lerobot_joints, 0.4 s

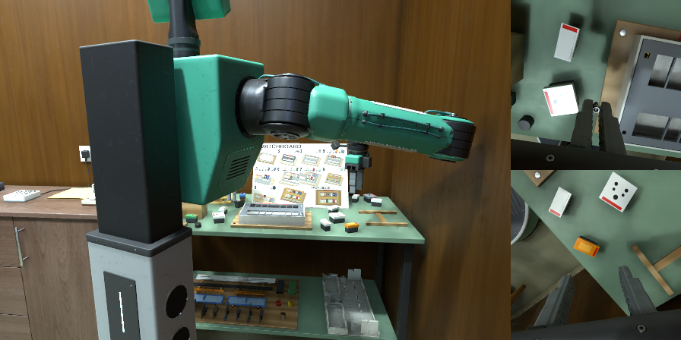R joints 71 52 -76 100 79 -91 -35, 589 -295 157, -1 0 -100, 99 -14 -1, 52. L joints 82 41 -103 112 77 -76 93, 502 161 90, -1 1 -100, 33 -94 -1, 8. Torso joints 667. Base. Camera -608 -531 459, 87 46 -20, 46 -89 -2
{"right_j1.pos": 71.2, "right_j2.pos": 51.9, "right_j3.pos": -76.4, "right_j4.pos": 100.5, "right_j5.pos": 78.7, "right_j6.pos": -90.8, "right_j7.pos": -34.5, "right_grip.pos": 48, "left_j1.pos": 82.1, "left_j2.pos": 40.8, "left_j3.pos": -103.4, "left_j4.pos": 112.3, "left_j5.pos": 77.3, "left_j6.pos": -76.0, "left_j7.pos": 93.0, "left_grip.pos": 7, "t1.pos": 666.9, "forward.pos": 0.0, "left.pos": 0.0, "turn_left.pos": 0.0}

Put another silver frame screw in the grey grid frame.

{"right_j1.pos": 71.1, "right_j2.pos": 51.9, "right_j3.pos": -76.4, "right_j4.pos": 100.6, "right_j5.pos": 78.6, "right_j6.pos": -90.8, "right_j7.pos": -34.4, "right_grip.pos": 48, "left_j1.pos": 81.4, "left_j2.pos": 33.1, "left_j3.pos": -101.6, "left_j4.pos": 97.4, "left_j5.pos": 80.3, "left_j6.pos": -75.2, "left_j7.pos": 85.5, "left_grip.pos": 0, "t1.pos": 668.2, "forward.pos": 0.1, "left.pos": 0.0, "turn_left.pos": 0.0}
